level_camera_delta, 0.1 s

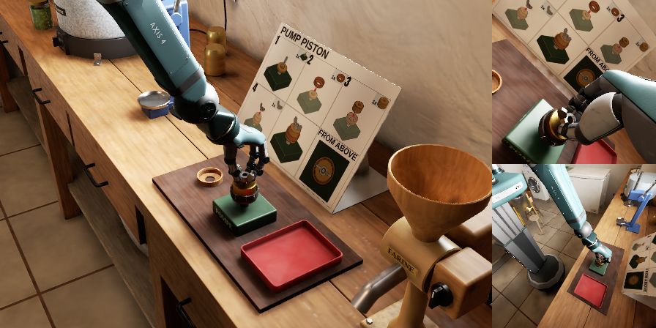R 1 681 939, 0 100 0, 81 0 58, 13, tips 15 31 125, 22 60 125, 4 58 126. Camera 803, 0 57 82, 100 0 0

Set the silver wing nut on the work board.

R500495500500500500487t501509498i500496499m500496499
